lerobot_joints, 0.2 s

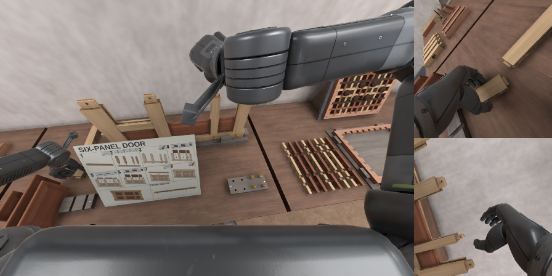R joints 113 27 -85 132 47 -88 58, 410 -9 468, 62 -17 -77, 66 65 39, 50, tips 15 14 124, 21 79 125, 4 80 125, -12 80 121, -28 81 109. L joints 49 82 -87 86 51 -57 111, 319 620 34, -1 -14 -99, -9 -99 14, 55, tips 15 -12 125, 21 -82 126, 4 -82 126, -12 -83 121, -28 -85 109. Torso joints 389. Base. Head 0 55. Camera 63 2 672, 57 0 -82, 0 -100 0
{"right_j1.pos": 112.8, "right_j2.pos": 26.9, "right_j3.pos": -85.4, "right_j4.pos": 131.6, "right_j5.pos": 47.3, "right_j6.pos": -88.1, "right_j7.pos": 58.4, "right_grip.pos": 52, "right_thumb_x.pos": 14.6, "right_thumb_y.pos": 14.5, "right_thumb_z.pos": 124.3, "right_index_x.pos": 21.4, "right_index_y.pos": 79.3, "right_index_z.pos": 125.2, "right_middle_x.pos": 4.2, "right_middle_y.pos": 79.7, "right_middle_z.pos": 124.9, "right_ring_x.pos": -12.3, "right_ring_y.pos": 79.7, "right_ring_z.pos": 121.5, "right_little_x.pos": -27.7, "right_little_y.pos": 81.5, "right_little_z.pos": 109.1, "left_j1.pos": 48.9, "left_j2.pos": 82.1, "left_j3.pos": -87.1, "left_j4.pos": 86.0, "left_j5.pos": 51.5, "left_j6.pos": -57.4, "left_j7.pos": 110.7, "left_grip.pos": 58, "left_thumb_x.pos": 14.7, "left_thumb_y.pos": -11.9, "left_thumb_z.pos": 124.7, "left_index_x.pos": 21.2, "left_index_y.pos": -81.9, "left_index_z.pos": 125.6, "left_middle_x.pos": 4.3, "left_middle_y.pos": -82.5, "left_middle_z.pos": 125.6, "left_ring_x.pos": -12.2, "left_ring_y.pos": -82.9, "left_ring_z.pos": 121.4, "left_little_x.pos": -27.7, "left_little_y.pos": -84.6, "left_little_z.pos": 109.0, "t1.pos": 389.0, "forward.pos": 0.0, "left.pos": 0.0, "turn_left.pos": 0.0, "pan.pos": -0.1, "tilt.pos": 54.9}

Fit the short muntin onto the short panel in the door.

{"right_j1.pos": 112.8, "right_j2.pos": 26.9, "right_j3.pos": -85.4, "right_j4.pos": 131.6, "right_j5.pos": 47.3, "right_j6.pos": -88.1, "right_j7.pos": 58.4, "right_grip.pos": 53, "right_thumb_x.pos": 14.6, "right_thumb_y.pos": 14.6, "right_thumb_z.pos": 124.4, "right_index_x.pos": 21.3, "right_index_y.pos": 79.4, "right_index_z.pos": 125.2, "right_middle_x.pos": 4.2, "right_middle_y.pos": 79.8, "right_middle_z.pos": 124.8, "right_ring_x.pos": -12.2, "right_ring_y.pos": 79.8, "right_ring_z.pos": 121.5, "right_little_x.pos": -27.7, "right_little_y.pos": 81.6, "right_little_z.pos": 109.1, "left_j1.pos": 47.8, "left_j2.pos": 80.7, "left_j3.pos": -87.4, "left_j4.pos": 84.5, "left_j5.pos": 50.5, "left_j6.pos": -56.2, "left_j7.pos": 111.9, "left_grip.pos": 58, "left_thumb_x.pos": 14.8, "left_thumb_y.pos": -11.7, "left_thumb_z.pos": 124.7, "left_index_x.pos": 21.1, "left_index_y.pos": -82.0, "left_index_z.pos": 125.6, "left_middle_x.pos": 4.3, "left_middle_y.pos": -82.5, "left_middle_z.pos": 125.5, "left_ring_x.pos": -12.1, "left_ring_y.pos": -83.0, "left_ring_z.pos": 121.4, "left_little_x.pos": -27.8, "left_little_y.pos": -83.8, "left_little_z.pos": 108.9, "t1.pos": 389.1, "forward.pos": 0.1, "left.pos": -0.1, "turn_left.pos": 0.0, "pan.pos": -0.1, "tilt.pos": 54.9}
